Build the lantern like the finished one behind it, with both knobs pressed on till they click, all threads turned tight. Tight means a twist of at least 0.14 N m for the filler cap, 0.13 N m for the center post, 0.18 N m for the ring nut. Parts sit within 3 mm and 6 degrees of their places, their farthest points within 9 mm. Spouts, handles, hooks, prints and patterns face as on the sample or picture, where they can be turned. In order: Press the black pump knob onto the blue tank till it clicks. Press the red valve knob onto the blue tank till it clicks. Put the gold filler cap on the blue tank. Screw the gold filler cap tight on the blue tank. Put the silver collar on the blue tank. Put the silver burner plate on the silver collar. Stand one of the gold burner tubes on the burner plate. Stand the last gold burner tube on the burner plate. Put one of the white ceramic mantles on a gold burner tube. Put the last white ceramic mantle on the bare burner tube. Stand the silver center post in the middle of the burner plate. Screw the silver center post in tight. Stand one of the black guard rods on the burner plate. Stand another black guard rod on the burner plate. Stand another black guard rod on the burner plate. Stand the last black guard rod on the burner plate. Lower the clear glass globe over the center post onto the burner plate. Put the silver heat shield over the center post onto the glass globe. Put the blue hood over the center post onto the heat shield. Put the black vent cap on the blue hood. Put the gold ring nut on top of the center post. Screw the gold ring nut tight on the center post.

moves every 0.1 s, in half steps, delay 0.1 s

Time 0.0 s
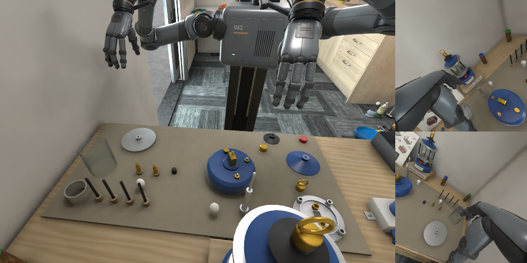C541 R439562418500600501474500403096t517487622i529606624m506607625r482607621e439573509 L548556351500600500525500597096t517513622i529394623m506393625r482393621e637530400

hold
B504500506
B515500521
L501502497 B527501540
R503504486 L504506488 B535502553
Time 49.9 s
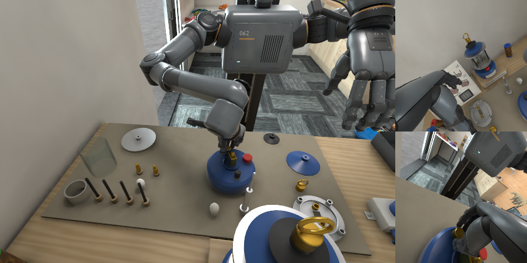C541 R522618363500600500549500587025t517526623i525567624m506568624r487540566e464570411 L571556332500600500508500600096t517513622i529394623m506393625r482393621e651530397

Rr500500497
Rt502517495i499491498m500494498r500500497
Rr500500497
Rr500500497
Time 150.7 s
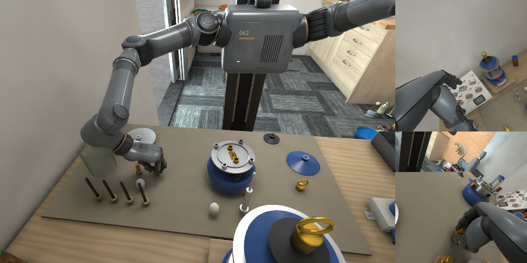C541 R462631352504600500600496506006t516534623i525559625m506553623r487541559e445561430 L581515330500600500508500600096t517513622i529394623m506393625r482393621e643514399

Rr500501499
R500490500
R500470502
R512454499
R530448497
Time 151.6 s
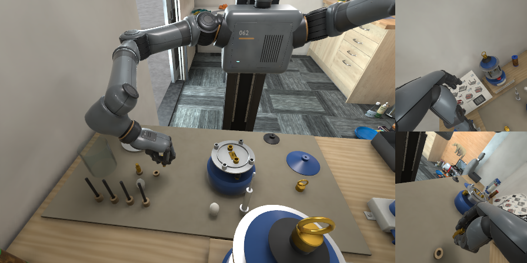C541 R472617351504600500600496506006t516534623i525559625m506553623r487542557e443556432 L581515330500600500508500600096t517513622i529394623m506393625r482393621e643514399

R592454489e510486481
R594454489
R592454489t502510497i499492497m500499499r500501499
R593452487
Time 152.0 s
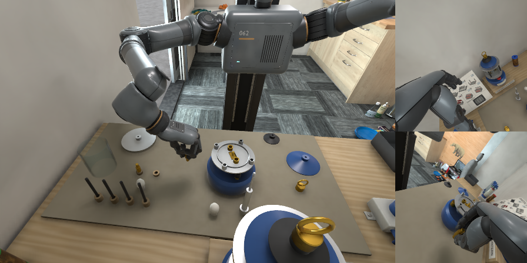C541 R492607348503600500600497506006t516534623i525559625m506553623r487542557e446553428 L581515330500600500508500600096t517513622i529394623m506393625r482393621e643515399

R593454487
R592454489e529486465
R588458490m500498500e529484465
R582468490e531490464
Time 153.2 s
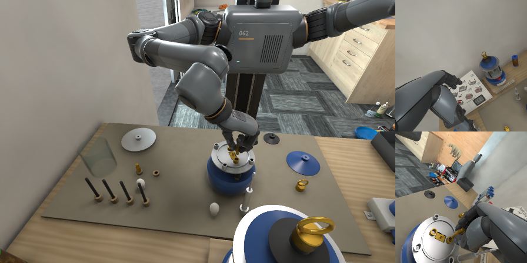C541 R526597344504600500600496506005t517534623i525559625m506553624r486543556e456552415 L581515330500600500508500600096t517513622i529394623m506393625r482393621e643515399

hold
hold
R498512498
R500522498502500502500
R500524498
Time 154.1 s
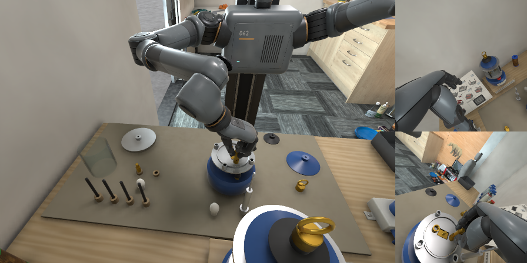C541 R526602343503600501600497506005t517534623i525559625m506553624r486543556e457554414 L581515329500600500508500600096t517513622i529394623m506393625r482393621e643515399

hold
hold
R500506500
R498510500t502509497i499493497
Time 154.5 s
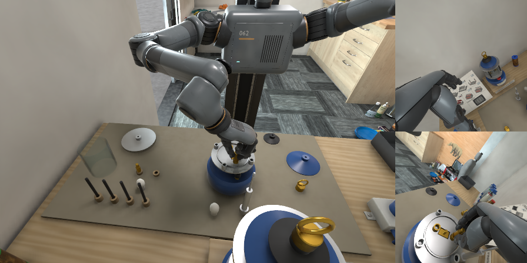C541 R526603343503600501600497506005t517534623i525559625m506553624r486543556e457555414 L581515330500600500508500600096t517513622i529394623m506393625r482393621e643515399

R498508500t500503499i500498499m500499500
Rt500499500i500501500m500501500
Rt500499500i500501500m500502500
Rt500498500i500502500m500502500
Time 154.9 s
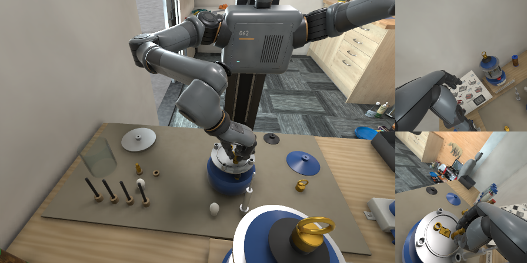C541 R526605343503600501600497506007t517534623i525560625m506553624r486543556e457555414 L581515330500600500508500600096t517513622i529394623m506393625r482393621e643515399

Rt500498500i500502500m500503500
Rt500494500i501505500m500508500r500499502
Rt500492500i501508500m500513500r500499505
Rt500494500i501506500r500499505
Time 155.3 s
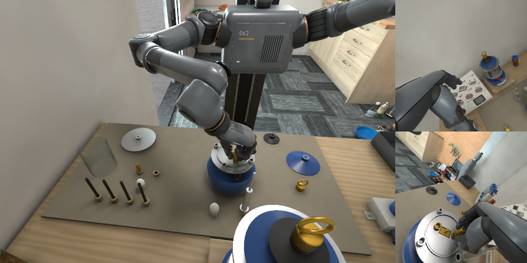C541 R525605343503600501600497506013t516531623i525563625m506557624r486543557e457555414 L581515330500600500508500600096t517513622i529394623m506393625r482393621e643515399

Rm500507501r500499505
Rr500499505
Rr500499505
hold
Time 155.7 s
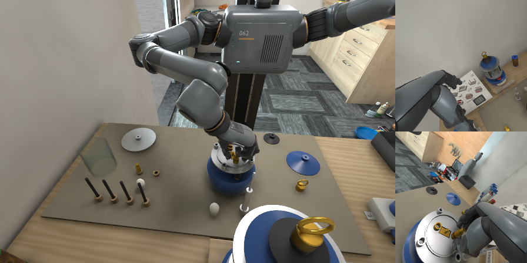C541 R525605343503600501600497506027t516525623i526569625m506568625r487541563e457555414 L581515330500600500508500600096t517513622i529394623m506393625r482393621e643515399

hold
hold
R500478502
R498454502
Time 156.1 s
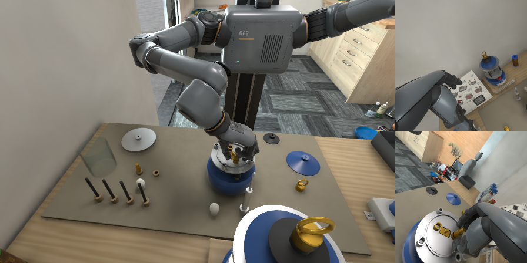C541 R525604343503600502600497506028t516525623i526569625m506569625r487541566e457555414 L581515330500600500508500600096t517513622i529394623m506393625r482393621e643515399

R492432502e496468501
R478428503500502500500t500498500i500502500m500502500e492464508
R444456506500504500500e476478528
R412500512500506500500m500502500e464494539
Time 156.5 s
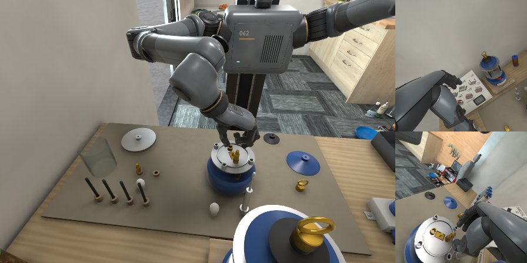C541 R522591343503600501600497505029t516524623i526570625m506570625r487541566e456550415 L581515330500600500508500600096t517513622i529394623m506393625r482393621e643515399

R400530512502508500500e462504548
R400538512502508500500e467506542
R400542512500508500500e469506544
R405540513500506500500e474506541
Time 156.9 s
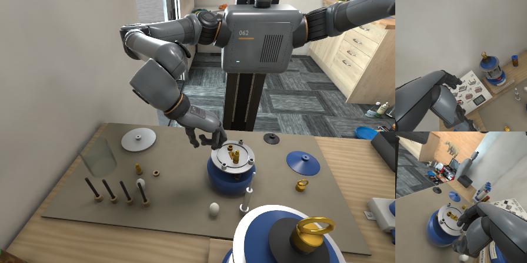C541 R501597346504600501600496499032t516523623i526571625m506571625r487541566e448549424 L581515330500600500508500600096t517513622i529394623m506393625r482393621e643514399

R403540514500506500500e478508540
R402540512500508500500e483502533
R400542512500508500500e483506526
R402540512500508500500e486510522
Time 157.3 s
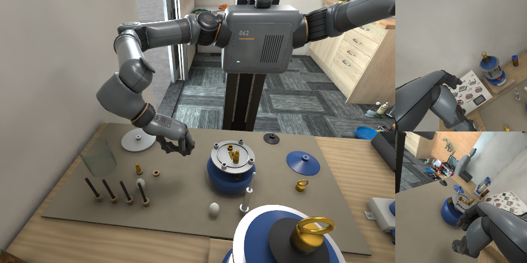C541 R479606349504600500600496494032t516523623i526571625m506571625r487541566e443551433 L581515330500600500508500600096t517513622i529394623m506393625r482393621e643515399

R405540513498508502500e488508521
R405540513500508502500e493510514
R410536512500506500500e495508507
R420534510500506500500
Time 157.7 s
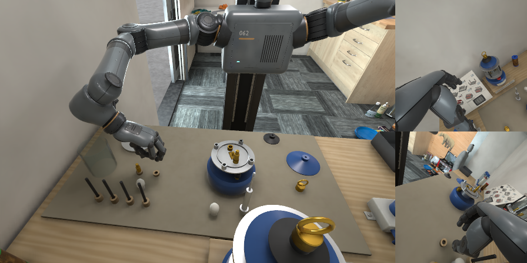C541 R458614352504600500599496488032t516523623i526571625m506571625r487541566e441553437 L581515330500600500508500600096t517513622i529394623m506393625r482393621e643515399

R438526508
R458516505500502502500
R480508502
R496502501
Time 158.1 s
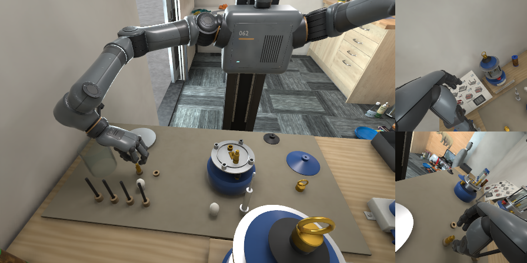C541 R446619354504600500599496485032t516523623i526571625m506571625r487541566e441555437 L581515329500600500508500600096t517513622i529394623m506393625r482393621e643515399

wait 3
R500500500
hold
hold
R502516502498502500500
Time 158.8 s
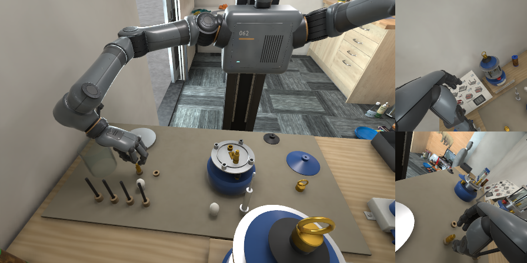C541 R446619354503600500599497485032t516523623i526571625m506571625r487541566e441555436 L581515330500600500508500600096t517513622i529394623m506393625r482393621e643515399

R502532502
R500542502
R500542500t501502500i500498500m500498500
R500534500t501503500
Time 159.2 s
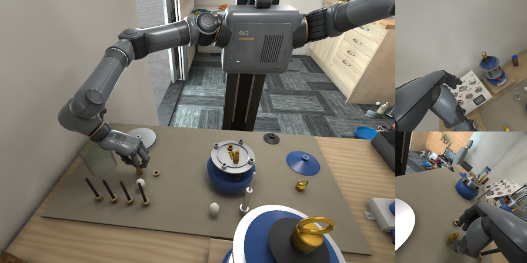C541 R447625354503600499599497485032t516523623i526571625m506571625r487541566e441557436 L581515330500600500508500600096t517513622i529394623m506393625r482393621e643515399

R500524500t500502500
R500514502500500500500t500503499i500498499m500498499
Rt500500501i500499500m500499500
hold
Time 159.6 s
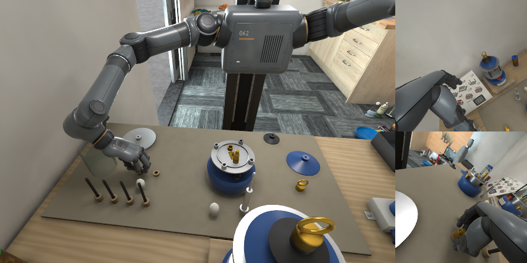C541 R447631354503600499599497485027t517525623i525569625m506569625r487541566e442560436 L581515330500600500508500600096t517513622i529394623m506393625r482393621e643515399

Rt500500501i500499500m500498500
Rt500505500i500495500m500495500
Rt500507500m500495500
Ri500496500m500495500
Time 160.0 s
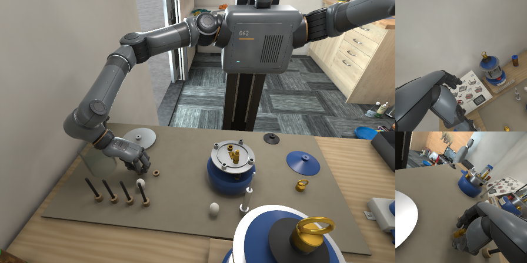C541 R447631354503600499599497485021t517528624i525565625m506565625r487541566e442560436 L581515330500600500508500600096t517513622i529394623m506393625r482393621e643515399

Rt500505500i500495500m500495500
Rt500506500i500495500m500495500
Rt500506500i500495500m500495500
Rt500502500i500495500m500495500
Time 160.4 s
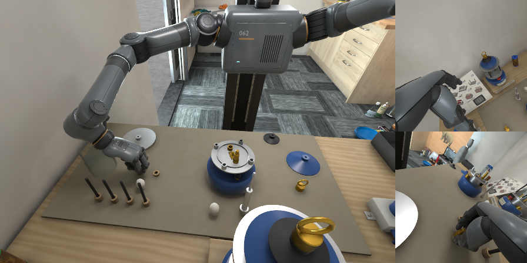C541 R447631354503600499599497485010t517534624i525560625m506559625r487541566e442560436 L581515330500600500508500600096t517513622i529394623m506393625r482393621e643515399

Rt500503499i500499500m500499500
Rt501508498i500497499m500498499
Rt501514496i500495498m500496498r500500497
Rt502516495i499493497m500494497
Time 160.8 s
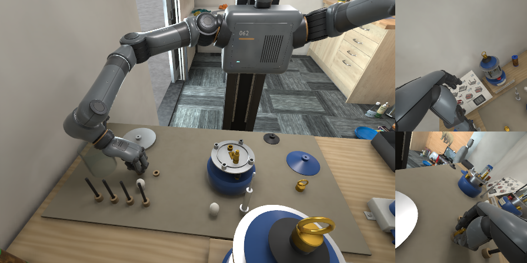C541 R447631354503600499599497485008t517535624i525560625m506558625r487541566e442560436 L581515330500600500508500600096t517513622i529394623m506393625r482393621e643515399

Ri499492497r500500497
Rt502515495i499491497m500493497r500500497
Rr500500497
hold
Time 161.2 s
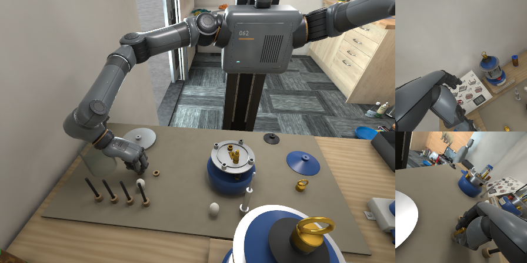C541 R447631354503600499599497485006t516536624i525559625m506557625r487541562e442560436 L581515330500600500508500600096t517513622i529394623m506393625r482393621e643515399

Rr500500497
hold
hold
R500480500r500501498
R504460501500498500500
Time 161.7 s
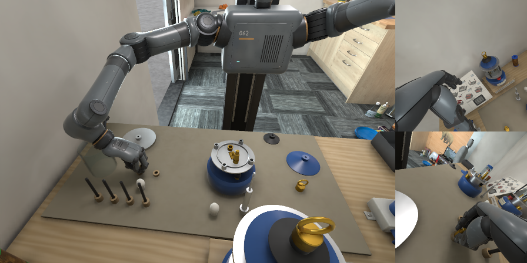C541 R447631354503600499599497485006t516536624i525559625m506557625r487541559e442560436 L581515330500600500508500600096t517513622i529394623m506393625r482393621e643515399

R521450501500494500500
R544450502500486500500r500501499
R566452501500480500500e500478498
R584458501500474500500e504478489
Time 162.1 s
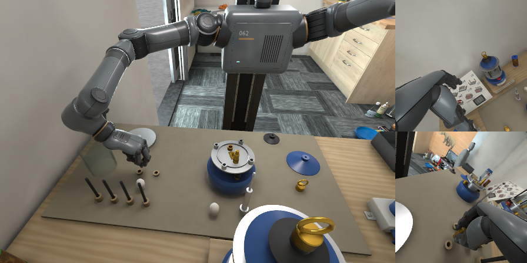C541 R451621354503600499599497490006t516536624i525559625m506557625r487542557e441556437 L581515330500600500508500600096t517513622i529394623m506393625r482393621e643515399

R595462503502470500500
R597460505502470500500
R595460503500470500500
R593460504500470500500
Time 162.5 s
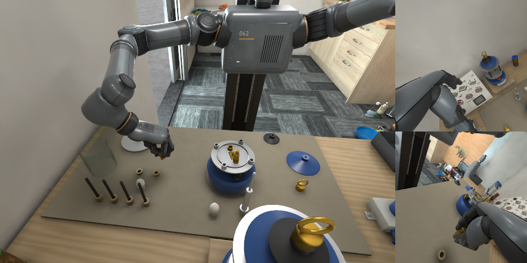C541 R471612355503600501599497511006t516536624i525559625m506557625r486542557e442553434 L581515329500600500508500600096t517513622i529394623m506393625r482393621e643515399

R595460505500470498500
R595460505500470498500e521494465
R597460503500470500500e527494457
R595460503500470500500e533496454
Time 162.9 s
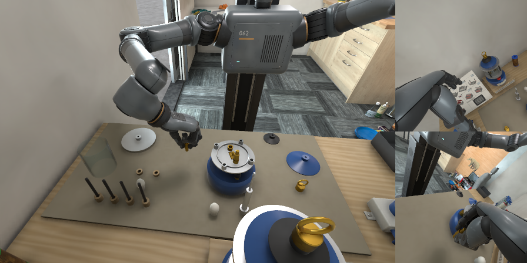C541 R491604355503600501594497533006t516536624i525559625m506557625r486542557e446553427 L581515330500600500508500600096t517513622i529394623m506393625r482393621e643514399

R595460503502470500500e536496449
R593460504500472500500e542494451
R589472502500474500500e542496451
R574484502500478500500
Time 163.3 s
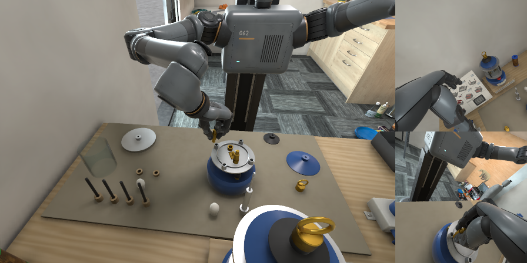C541 R512595356503600502584497553006t516536624i525559625m506557625r486542557e454551417 L581515330500600500508500600096t517513622i529394623m506393625r482393621e643515399

R548506502500484498500
R519524502
R502522502
R498508500500500500500
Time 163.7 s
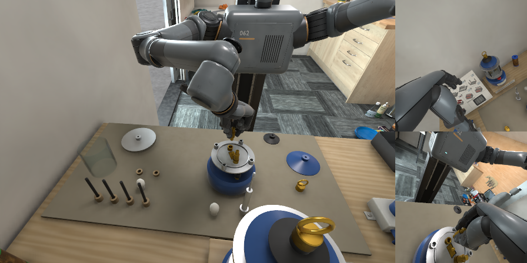C541 R523596356503600502578496563006t516536624i525559625m506557625r486542557e460553411 L581515329500600500508500600096t517513622i529394623m506393625r482393621e643514399

R500500500
hold
hold
hold
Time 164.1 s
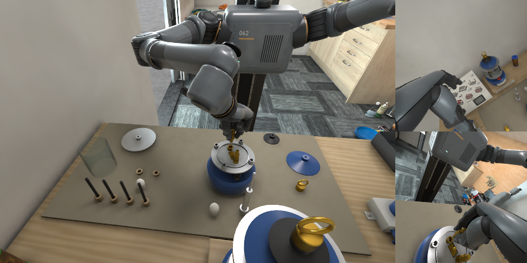C541 R523597356503600502578496563006t516536624i525559625m506557625r486542557e460553411 L581515330500600500508500600096t517513622i529394623m506393625r482393621e643514399

hold
hold
hold
hold
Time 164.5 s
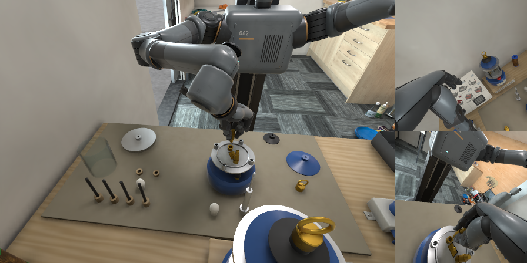C541 R523597356503600502578496563006t516536624i525559625m506557625r486542557e460553411 L581515330500600500508500600096t517513622i529394623m506393625r482393621e643515399

R498510500504500501500
R496522499506500501500
R496524499
R498520498502500500500
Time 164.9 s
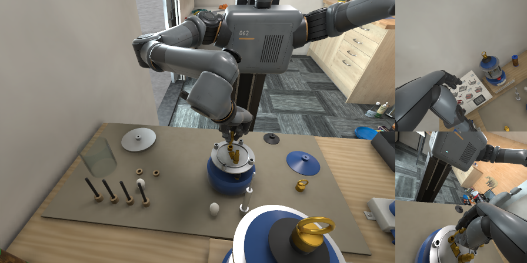C541 R523600356503600505577495563006t516536624i525559625m506557625r486542557e461554410 L581515330500600500508500600096t517513622i529394623m506393625r482393621e643515399

R500516500
R500514502
R500510502
R500504500t503512496i499492497m500494497
